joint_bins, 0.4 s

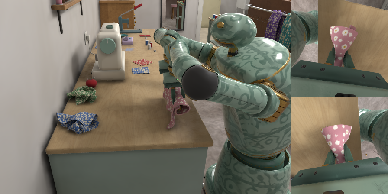R joints 132 32 -81 124 156 -118 46, 429 -96 230, -8 1 -100, -100 2 8, 25. L joints 141 24 -90 119 153 -107 37, 431 56 229, -8 1 -100, 100 -3 -8, 24. Torso joints 66. Base. Camera 622 902 686, -6 -89 -46, -100 7 0

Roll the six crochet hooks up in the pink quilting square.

132 124 133 154 133 147 146 47 133 130 133 157 133 146 145 44 128 128 128 128
